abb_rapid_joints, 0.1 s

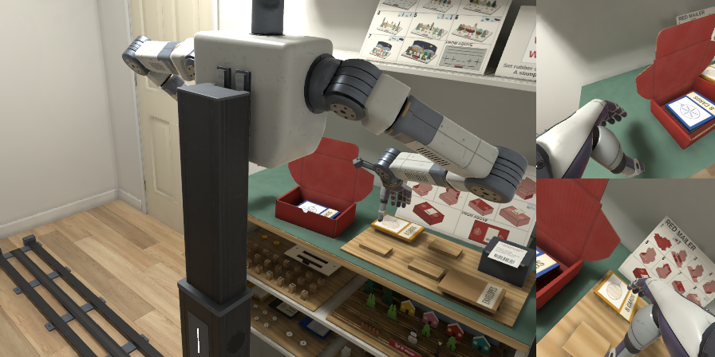R joints 47 52 -87 117 14 -62 77, 460 -171 986, 1 0 -100, 99 12 1, 96, tips 15 -17 120, 21 111 121, 4 112 122, -13 112 119, -28 107 100. L joints 31 89 -81 118 0 -10 106, 378 333 1014, 1 -42 -91, -100 -1 0, 83, tips 15 2 124, 21 -96 126, 4 -96 126, -13 -97 121, -27 -94 107. Torso joints 925. Base. Camera -679 -656 1590, 69 60 -40, 67 -74 4
T_ROB_R: MoveAbsJ [46.8,51.9,-86.9,117.4,13.6,-62.4,76.9], vmax, fine, tool0;
T_ROB_R: g_MoveTo 96.0;
T_ROB_R: Set_thumb [15.1,-17.5,119.9];
T_ROB_R: Set_index [21.1,110.9,121.0];
T_ROB_R: Set_middle [3.8,112.2,122.0];
T_ROB_R: Set_ring [-13.0,111.9,118.8];
T_ROB_R: Set_little [-27.6,107.1,100.4];
T_ROB_L: MoveAbsJ [30.6,89.2,-80.6,118.0,-0.2,-9.6,106.2], vmax, fine, tool0;
T_ROB_L: g_MoveTo 83.0;
T_ROB_L: Set_thumb [15.1,2.2,124.4];
T_ROB_L: Set_index [21.0,-96.0,125.5];
T_ROB_L: Set_middle [3.8,-95.6,125.6];
T_ROB_L: Set_ring [-12.9,-96.6,121.4];
T_ROB_L: Set_little [-27.4,-93.6,107.1];
Set_torso [924.9];
Set_base [0.0,0.0,0.0];

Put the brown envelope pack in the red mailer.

T_ROB_R: MoveAbsJ [46.3,61.1,-87.4,119.0,13.7,-55.3,76.8], vmax, fine, tool0;
T_ROB_R: Set_thumb [15.3,-17.5,119.4];
T_ROB_R: Set_index [21.0,111.1,120.9];
T_ROB_R: Set_middle [3.8,112.4,121.9];
T_ROB_R: Set_little [-28.6,111.0,97.4];
T_ROB_L: MoveAbsJ [30.7,89.2,-80.6,118.1,0.0,-9.7,105.9], vmax, fine, tool0;
T_ROB_L: g_MoveTo 82.9;
T_ROB_L: Set_thumb [15.0,2.2,124.7];
T_ROB_L: Set_index [21.0,-96.1,125.5];
T_ROB_L: Set_middle [3.8,-95.7,125.6];
T_ROB_L: Set_ring [-12.8,-96.0,121.7];
T_ROB_L: Set_little [-27.4,-93.8,107.0];
